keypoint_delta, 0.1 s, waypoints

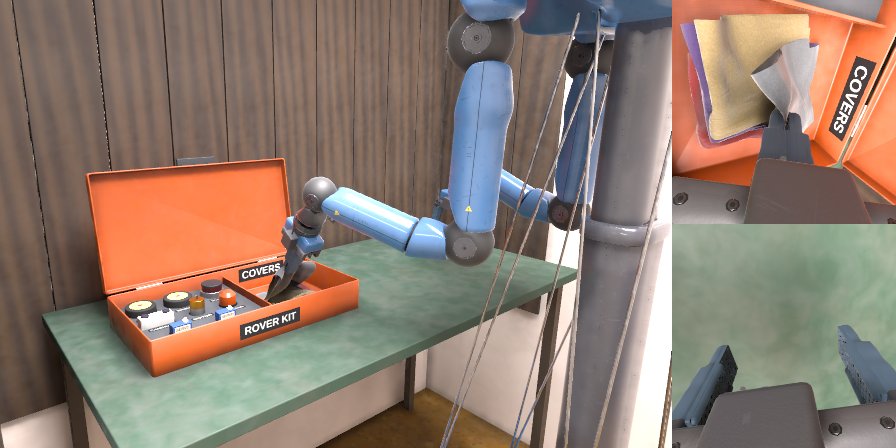R 347 380 1462, -15 97 18, -62 -24 75, 94. L -106 379 1116, -33 86 40, -54 -52 66, 3. Base. Camera 492, 0 24 97, 100 -1 0

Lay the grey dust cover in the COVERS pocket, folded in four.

R500500500499501500500500500 L506518492506507494512509487 B500500500
